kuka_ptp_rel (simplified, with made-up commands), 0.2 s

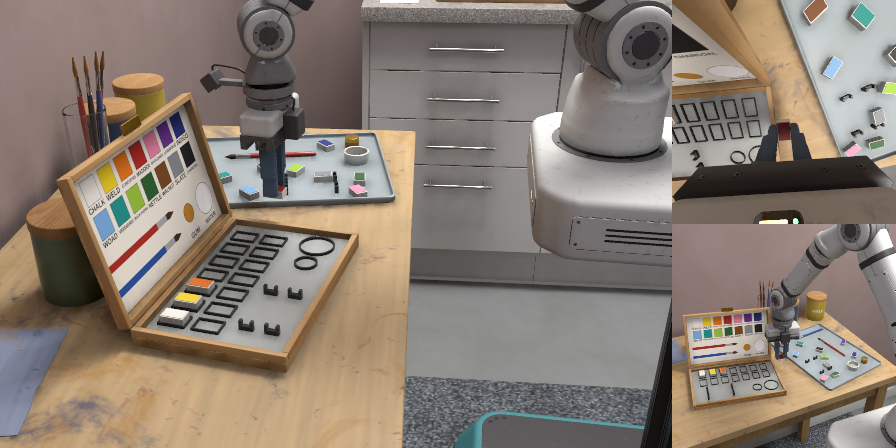R joints -20 34 110 -1 37 27, 535 168 73, 0 -1 -100, -12 -99 1, 18. Torso joints 541. Base. Camera 256 1202 562, 16 -87 -46, -98 -18 -1

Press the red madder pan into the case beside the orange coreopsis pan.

PTP_REL {A1 -5.31, A2 3.27, A3 -6.62, A4 0.09, A5 3.37, A6 5.22}
GRIP(0.0)
